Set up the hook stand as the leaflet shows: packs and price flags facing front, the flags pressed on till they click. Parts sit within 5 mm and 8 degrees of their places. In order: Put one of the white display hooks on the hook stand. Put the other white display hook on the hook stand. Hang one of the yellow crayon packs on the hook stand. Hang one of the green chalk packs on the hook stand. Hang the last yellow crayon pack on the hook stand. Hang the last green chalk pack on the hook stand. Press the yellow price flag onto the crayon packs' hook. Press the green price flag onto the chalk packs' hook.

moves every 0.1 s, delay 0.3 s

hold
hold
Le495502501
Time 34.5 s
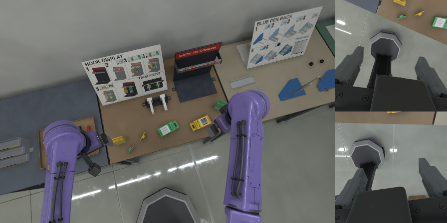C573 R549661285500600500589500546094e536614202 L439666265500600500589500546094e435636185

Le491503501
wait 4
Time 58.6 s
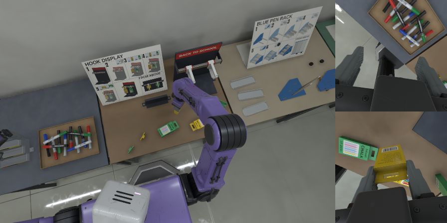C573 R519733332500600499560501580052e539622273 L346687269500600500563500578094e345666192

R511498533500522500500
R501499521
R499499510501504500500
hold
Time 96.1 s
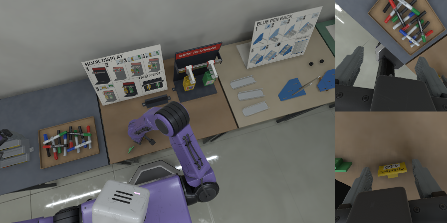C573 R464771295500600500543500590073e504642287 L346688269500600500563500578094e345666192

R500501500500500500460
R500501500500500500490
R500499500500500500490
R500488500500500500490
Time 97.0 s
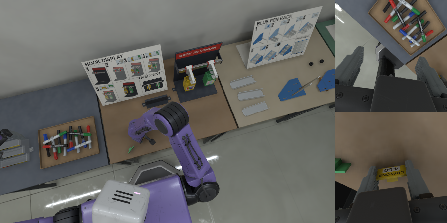C573 R464771295500600500543500590049e504641287 L346688269500600500563500578094e345666192

R551455531500457499500
R554459533501454499500
R556461534501453499500e586514492
R556461534501453499500e581520487
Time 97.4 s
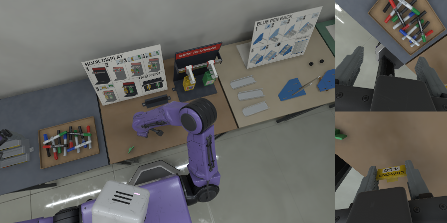C573 R473752301499600501517499599049e527634288 L346688269500600500563500578094e345666192

R556461534501453498500e573525483
R556461534501453498500
R556462534501452498500
R556461535501452498500
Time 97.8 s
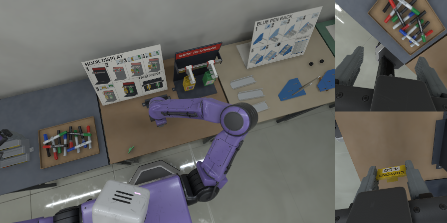C573 R492738312498600501462498592049e558637285 L346687269500600500563500578094e345666192

R556461534501452498500
R555461535501453498500
R553463539501453498500
R549466544501455497500
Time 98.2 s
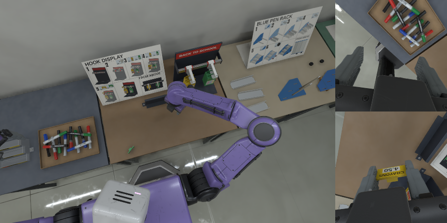C573 R511724324498600502418497557049e579647278 L346687269500600500563500578094e345666192

R537475549501461498500
R523485551501469498500
R509495545501480499500e480499523
R500501536501488499500e481500521
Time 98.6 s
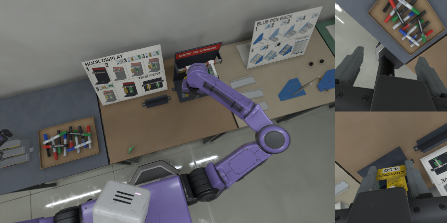C573 R530711338498600503400498504049e587654274 L346687269500600500563500578094e345666192

R497503521
hold
R500500503
hold
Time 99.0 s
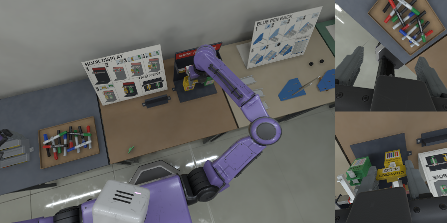C573 R535707353499600502403500475049e581654281 L346688269500600500563500578094e345666192

R500500500
hold
R500503500
R500505500
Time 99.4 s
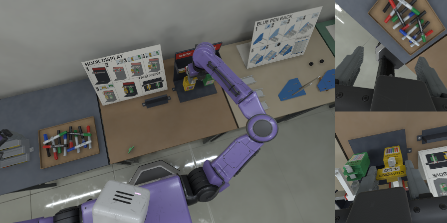C573 R535708356499600503404500473049e579654283 L346687269500600500563500578094e345666192

R501506500
R501506501
R501506501
R500506500
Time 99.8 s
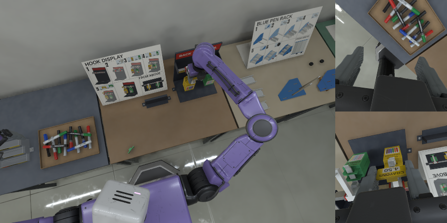C573 R534708356499600503404500473049e580654283 L346688269500600500563500578094e345666192

R500506500
R500505500
R500505500
R500505500
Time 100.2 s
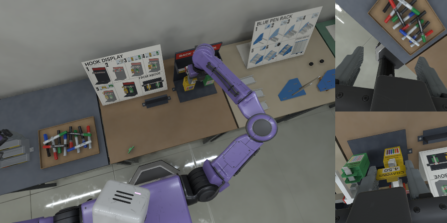C573 R535711356499600503404500473049e580655283 L346687269500600500563500578094e345666192

R500506500
R500506500
R500505500
R500505500
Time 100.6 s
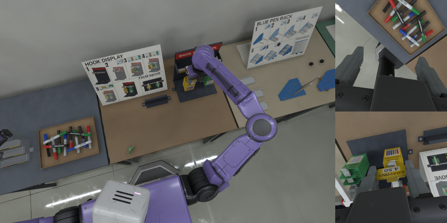C573 R535712356499600503404500473049e580655283 L346687269500600500563500578094e345666192

R500505500
R500505500
hold
hold
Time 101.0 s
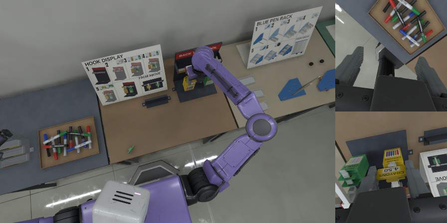C573 R535714356499600504404500473049e580656283 L346687269500600500563500578094e345666192

hold
R500502501
R500500501
R500499500
R500499500500499500517
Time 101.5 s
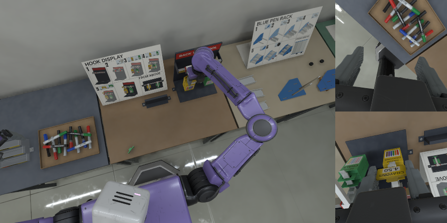C573 R534714356499600504404500473049e580656283 L346687268500600500563500578094e345666192

R500499500
R500499500500500500500
hold
R500498500
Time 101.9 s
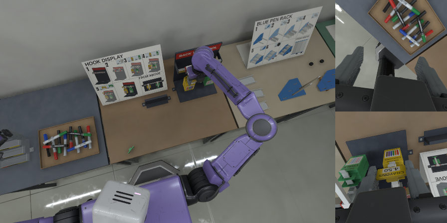C573 R534714356499600503404500473060e580656283 L346688269500600500563500578094e345666192

R500490500
R498481498500501500500
R487477488500510500500
R474481476499520501500
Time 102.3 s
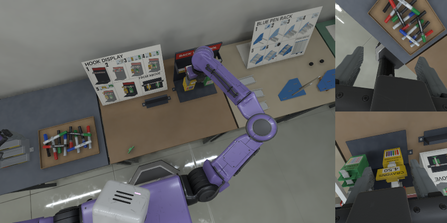C573 R534714356499600503404500473066e580655283 L346687269500600500563500578094e345666192

R460496463499530501500
R455510459499534501500e495486494
R466514469499526500500e499499500
R483509484e504513506
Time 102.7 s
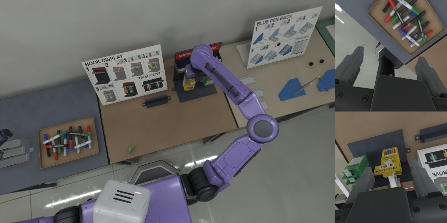C573 R531707353499600503402500483066e579652282 L346687269500600500563500578094e345666192

Re509522508
Re509525508
Re508525508
R491505491500507501506e504518506
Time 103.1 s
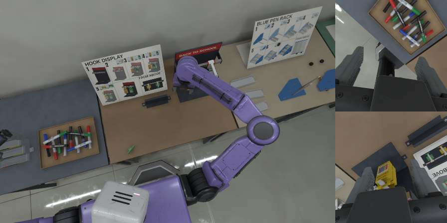C573 R518710341500600503401499514066e578650281 L345688268500600500563500578094e345666192

R473514476500520501500e498506505
R457523461499532501500e490494506
R449528454499538501500e482486509
R448529452499540501500e476481510
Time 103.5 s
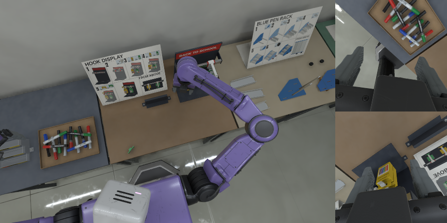C573 R518711341499600503401499517072e581658284 L346687269500600500563500578094e345666192

R448529452499540501500e469479512
R448529452499541501500e462477513
R448529452499541501500e454476514
R448530451499540501500e447476513
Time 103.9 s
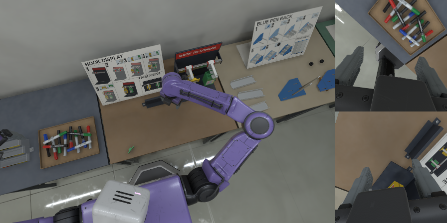C573 R502719327500600503416498555072e576654286 L346687269500600500563500578094e345666192

R447529451499540501500e440477511
R447529451499540501500
R447529452499540502500
R448530452499540502500
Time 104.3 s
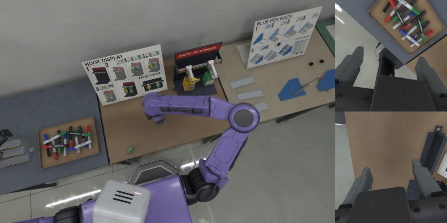C573 R486728312500600502447498585072e561646291 L346687269500600500563500578094e345666192

R448531453499540502500e421489491
R451533455499539501500e422496486
R455536459499537501500e426502483
R465536468500531501500e438507483
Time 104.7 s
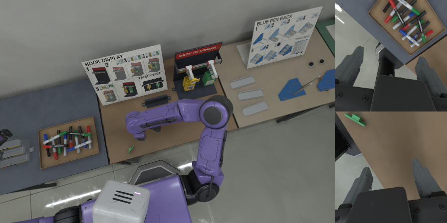C573 R466740293501600501499499600072e535639292 L346687269500600500563500578094e345666192

R478534480500523501500
R489527490500514501500
hold
R499506500
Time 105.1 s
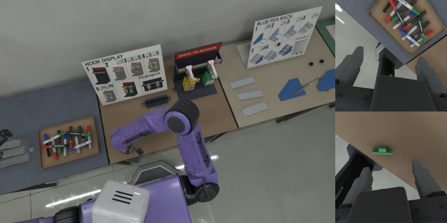C573 R450752278501600500543499590072e509638287 L346688269500600500563500578094e345666192

hold
hold
hold
R502513500500504500500
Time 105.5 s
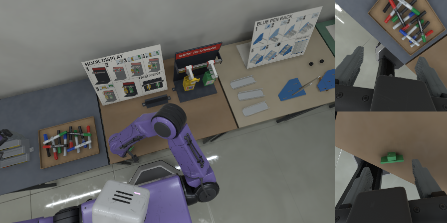C573 R447759276500600500554500584072e502641285 L346688269500600500563500578094e345666192

R503525499500508500500
R503532499
R501530500500504501500e485518503
R501523500e492517507
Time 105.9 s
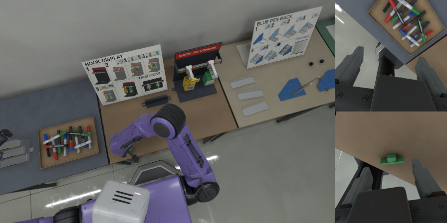C573 R448761276500600500555500583072e501641285 L346687269500600500563500578094e345666192

R501517500e497515509
R501510500e499511507
R500507500500500500460e500509506
R500503500500500500460e501505504
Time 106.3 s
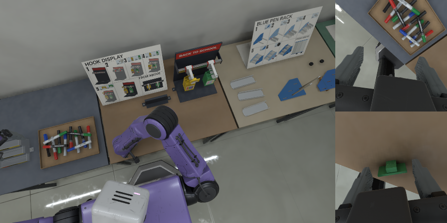C573 R448771275500600500560500580072e495647285 L346688269500600500563500578094e345666192

R500501500500500500460e501502502
R500500500500500500490e500501501
R500498500500500500490e501499500
R501487500500500500490e507492500
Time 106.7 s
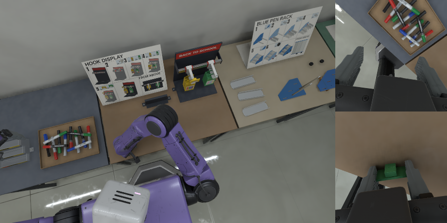C573 R448774276500600500560500580049e495650287 L346687269500600500563500578094e345666192

R504473502500501500500e517483500
R514460509500502500500e533473501
R527453516500504500500e548469502
R542454525500506500500e561469503
R553458531500508499500e570472502
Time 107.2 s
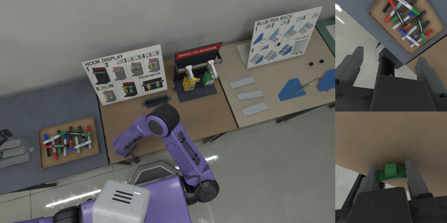C573 R448770276500600500560500580049e498648288 L346688269500600500563500578094e345666192

R559465536500509499500e574478499
R562469537500510499500e575484494
R563472538501510499500e576490489
R564472538501510499500
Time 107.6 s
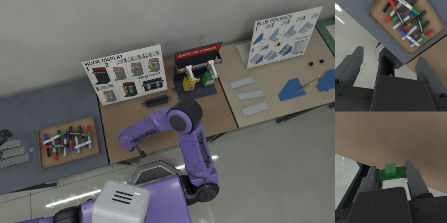C573 R460754283499600500565500576049e517637288 L346687269500600500563500578094e345666192

R564473538501509499500
R564472538500509499500
R564473538500509499500e563507472
R564473538500510499500e558511471
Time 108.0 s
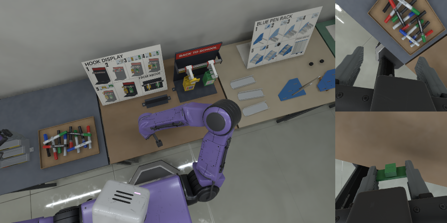C573 R482743297499600501573500568049e544632285 L346688269500600500563500578094e345666192

R564473538500510499500e550513471
R563473538500510499500e542513472
R562473537500509499500e535514475
R561473537501509499500e542535483
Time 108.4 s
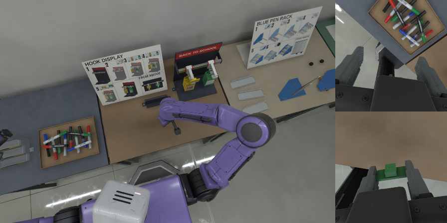C573 R504733310498600502580501560049e568635276 L346687269500600500563500578094e345666192

R562473538501509499500e547556491
R564473539500510499500e542563496
R566474539500510499500e528553500
R565474540500510498500e516540503
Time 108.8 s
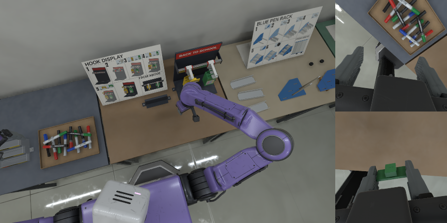C573 R525724323498600502586501550049e583641267 L346687269500600500563500578094e345666192

R562474543500510498500e505525509
R558476546500510499500e495510516
R546483551500509499500e484492523
R533490554501508499500
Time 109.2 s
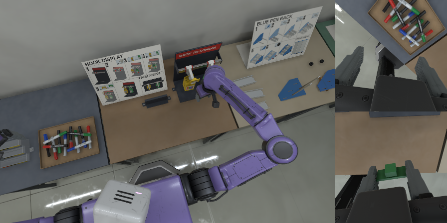C573 R547714337498600503592501540049e595661266 L346687269500600500563500578094e345666192

R516497549501506499500
R504501540
R498502524
R498501512
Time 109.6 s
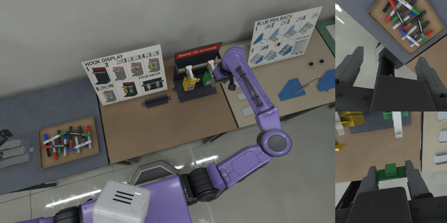C573 R564707354498600502595501530049e591661273 L346687269500600500563500578094e345666192

hold
hold
hold
hold
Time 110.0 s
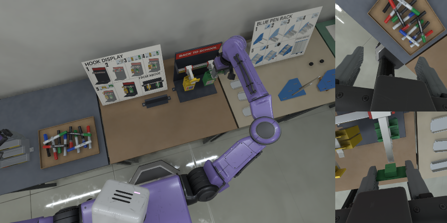C573 R564708364499600502596500527049e584657281 L346688269500600500563500578094e345666192

R499502500
R499504500
R499507499
R500507500
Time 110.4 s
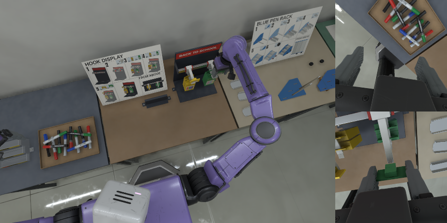C573 R565708364499600503596500527049e584657281 L346687269500600500563500578094e345666192

R500507500
R500506500
R500506500
R500505500
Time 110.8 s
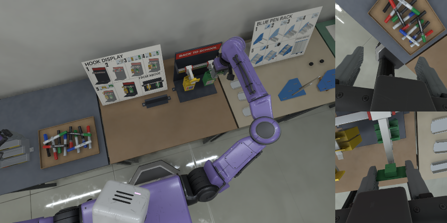C573 R564710364499600503596500527049e584657281 L346687269500600500563500578094e345666192

R500505500
R500505500
R500506500
R500506500
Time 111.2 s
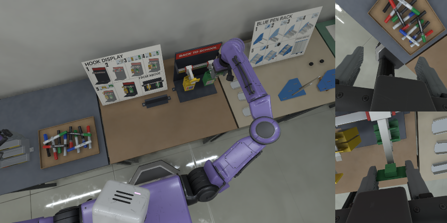C573 R564712364499600503596500527049e584658281 L346687269500600500563500578094e345666192

R500505500
R500505500
R500505500
R500505499500500500500
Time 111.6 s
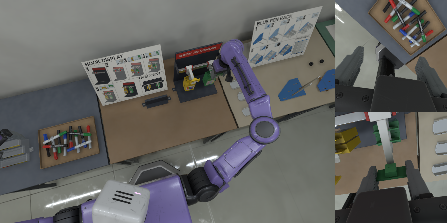C573 R564714364499600503596500527049e584659281 L346688269500600500563500578094e345666192

hold
hold
R500503500
hold
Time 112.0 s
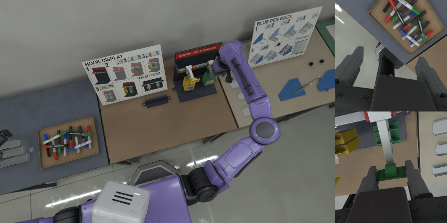C573 R564715364499600504596500527049e585659281 L346687268500600500563500578094e345666192

hold
R500501500
R500499500
R500498500
R500498500499499500517
hold
R500499499500500500500
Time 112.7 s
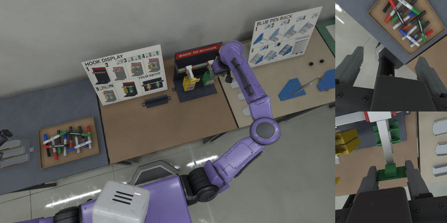C573 R564714364499600504596500527049e585659281 L346688269500600500563500578094e345666192

hold
R500497500
R500490500
R500480498
